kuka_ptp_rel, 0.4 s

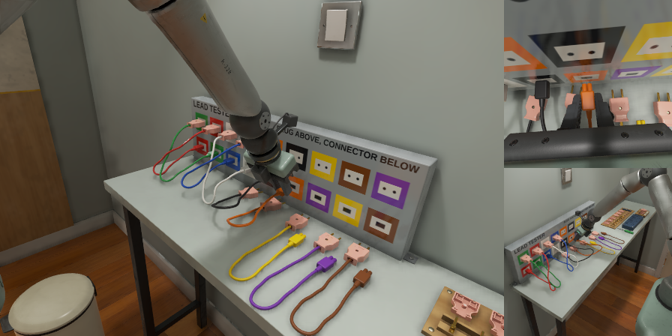R joints 36 44 23 101 -29 8 5, 660 -164 71, 53 0 -85, 0 -100 0, 20. Torso joints 531. Camera 155 -543 403, 66 63 -41, 70 -71 4

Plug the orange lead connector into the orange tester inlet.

PTP_REL {A1 -0.04, A2 0.19, A3 0.11, A4 -0.43, A5 0.00, A6 0.28, A7 -0.02}
GRIP(0.0)
